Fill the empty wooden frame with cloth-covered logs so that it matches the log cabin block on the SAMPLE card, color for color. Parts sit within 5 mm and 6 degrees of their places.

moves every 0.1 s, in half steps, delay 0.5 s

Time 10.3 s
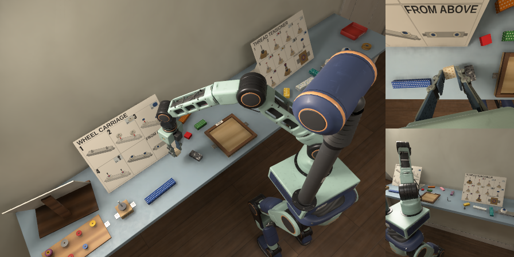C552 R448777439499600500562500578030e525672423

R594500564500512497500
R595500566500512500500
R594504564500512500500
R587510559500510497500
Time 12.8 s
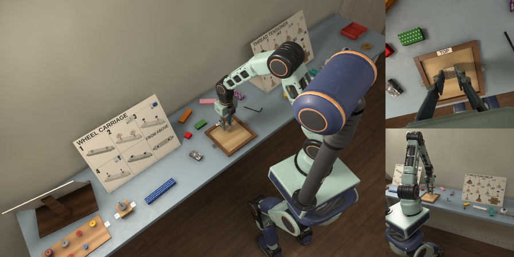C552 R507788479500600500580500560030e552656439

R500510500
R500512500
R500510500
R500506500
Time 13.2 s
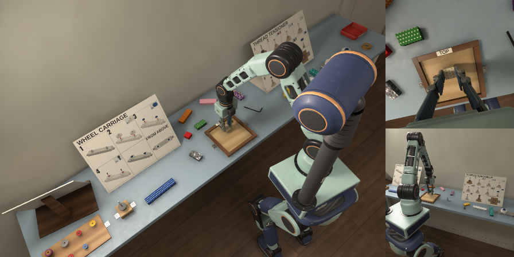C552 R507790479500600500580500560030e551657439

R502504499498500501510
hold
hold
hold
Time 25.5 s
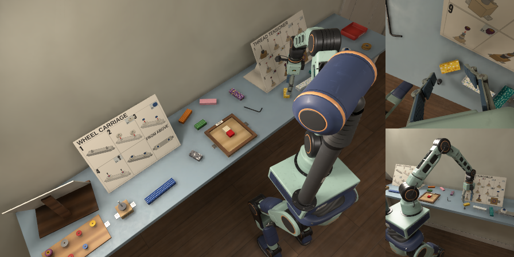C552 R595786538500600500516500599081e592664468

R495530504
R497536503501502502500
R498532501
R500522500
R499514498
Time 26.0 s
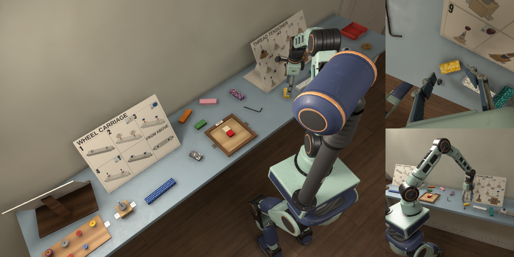C552 R595787538500600500517500599081e592665469

hold
hold
R500500500500500500474
hold
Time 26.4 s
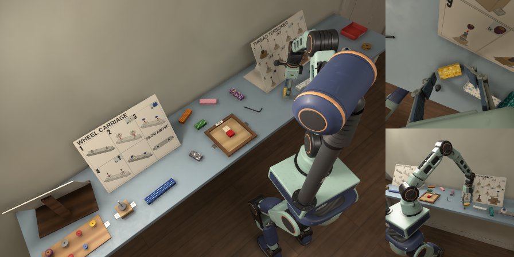C552 R594794539500600500517500598081e592668472

hold
hold
hold
hold
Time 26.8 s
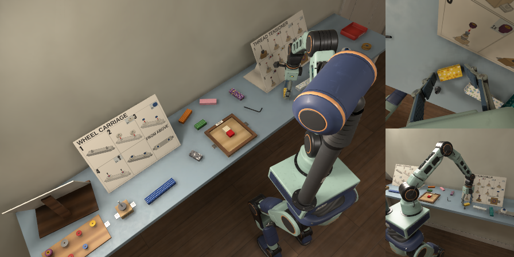C552 R594795538500600500517500598081e592668472

hold
R500500500500500500504
hold
hold
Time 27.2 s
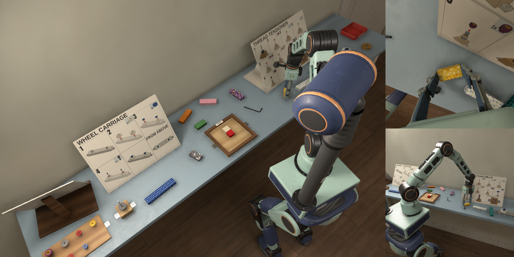C552 R594795538500600500517500598062e592669472

hold
hold
R500488500
R500474500
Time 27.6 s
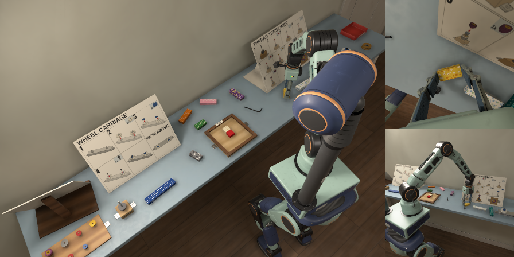C552 R594795538500600500517500598062e592669472

R496452498500498500500
R489434493500496500500
R471430478499490498500
R448442460499484498500
R426464447500478500500
R413482435498474501500
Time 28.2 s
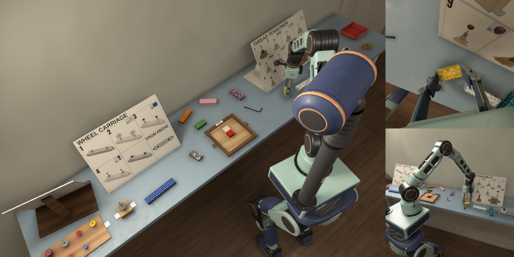C552 R594790538500600500517500599062e592666469

R406494430497472500500
R405498431497472500500
R403500430498472501500
R405500429498472501500
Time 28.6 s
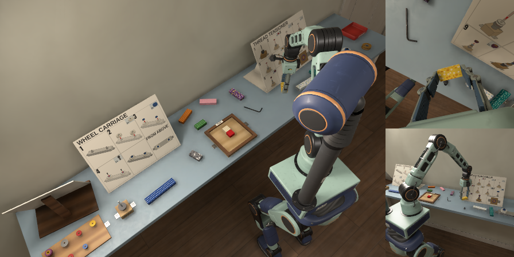C552 R583777531500600501506499600062e588657459

R406500430498472501500
R406500430498472501500
R405500429498470501500
R406500430500470500500
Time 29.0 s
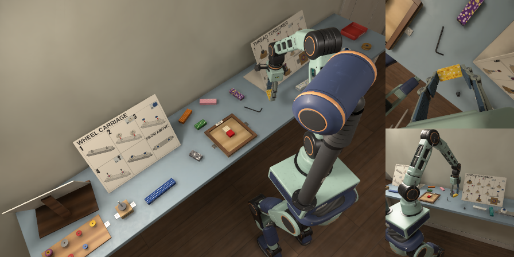C552 R562777515500600500484500599062e582652450

R406502430500472500500
R408506432498474501500
R421518441498476501500
R439532453498480501500
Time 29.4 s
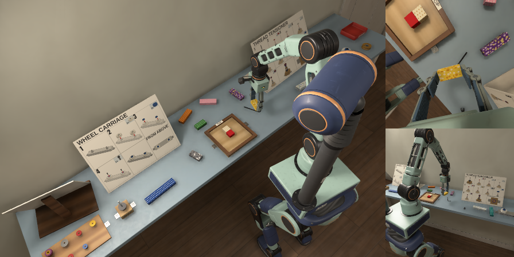C552 R541777500500600500463500593062e577650444

R461538470500488503500
R480538486
R493524495
R499512498
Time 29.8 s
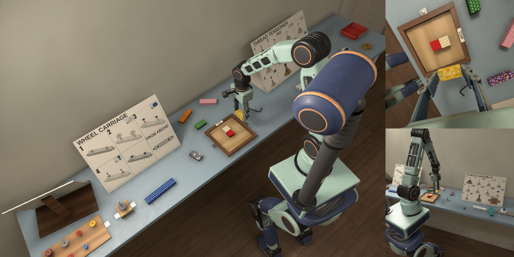C552 R522779486501600500445500583062e569650442

hold
hold
hold
R500502500499498498500
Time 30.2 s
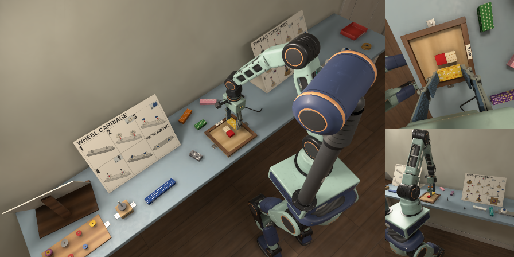C552 R516786481500600500440500580062e565653444

R500508500
R499512498500498497500
R500510497
R500510500
R500510500
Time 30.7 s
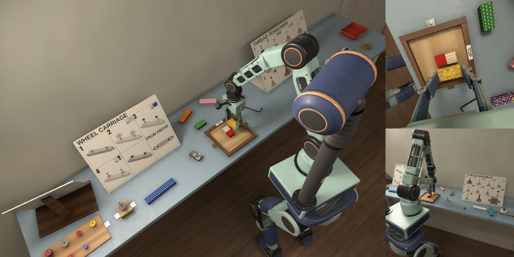C552 R516787481500600500440500580062e564654445

R499510498
R497510497
R499510498
R500510500
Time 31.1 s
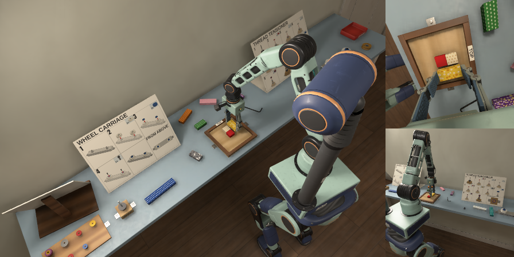C552 R516788481502600500439501579062e563655446

R499510498
R499510498
R499508498500500500510
hold
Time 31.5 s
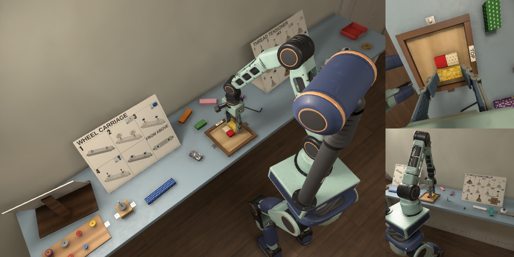C552 R516791481502600500439501579062e562656448

hold
hold
hold
hold
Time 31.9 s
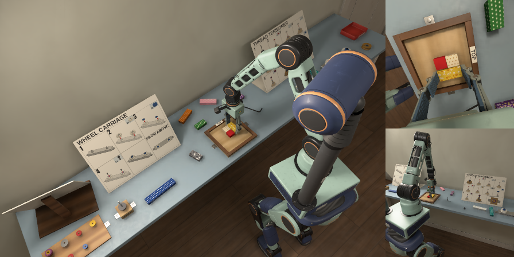C552 R515793481502600500439501579063e561657448

R500490500
R498476501500500500509
R496454501500504500500
R491438502500510500500
R478442505500522500500
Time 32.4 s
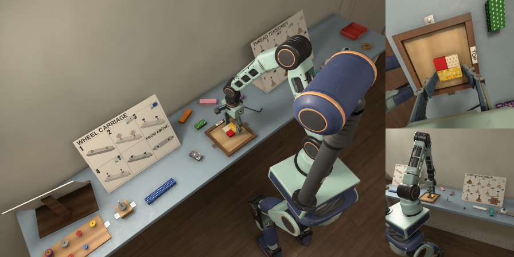C552 R515793481501600500439501579072e561657448

R464460510500536500500
R454480511498546501500
R452492512498550501500
R452498512500552500500
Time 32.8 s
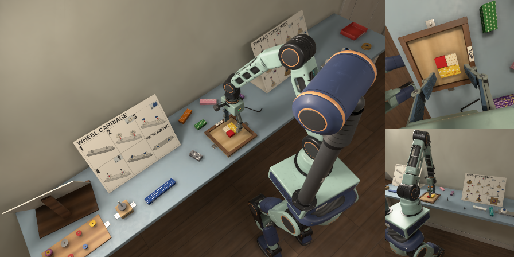C552 R514784481501600500442501581081e564653444

R449498512500552500500
R451498510500552500500e461516497
R454498513501552502500
R452500512501550502500
